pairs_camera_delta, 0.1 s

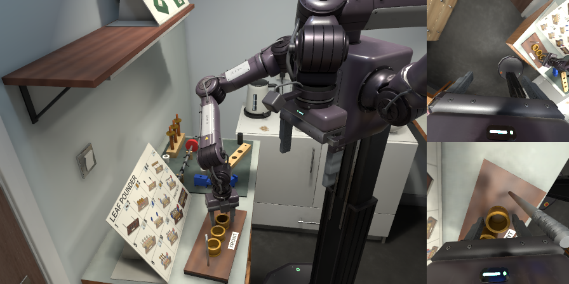R 33 285 1215, 3 85 52, 97 -15 19, 63. L 169 36 612, 4 85 52, -45 -45 77, 110. Base. Camera 930, -4 -85 -52

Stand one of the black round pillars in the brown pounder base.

R: position x=-3 y=-21 z=-13 rotation rx=-0.1 ry=+0.0 rz=+0.1 grip=-12 | L: position x=+0 y=+0 z=+0 rotation rx=-0.1 ry=+0.0 rz=+0.0 | base forward=+0 left=+0 turn_left=+0.0
